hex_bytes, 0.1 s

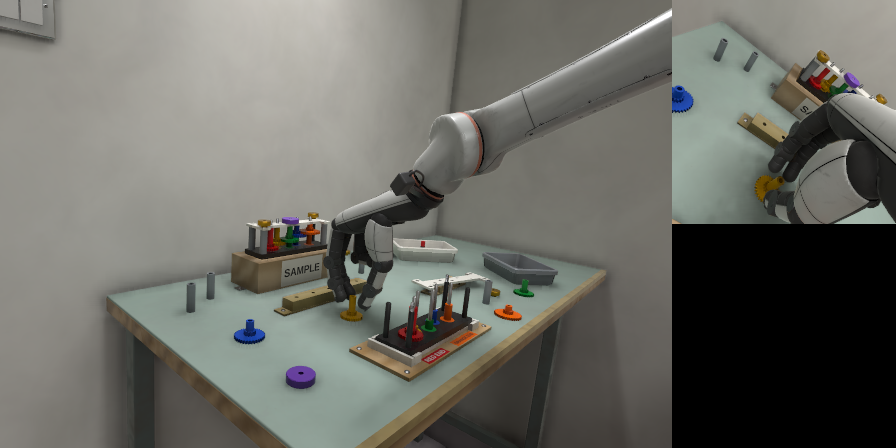R 47 222 641, -5 100 5, -73 -7 68, 20, tips 21 46 177, 33 87 178, 9 87 178, -14 57 94, -31 55 84. Base. Camera 1065, 1 17 99, 100 -7 0

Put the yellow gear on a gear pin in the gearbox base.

800800800800800800E2F8018318008007DC8018007DA7FF800800800800800800800800800
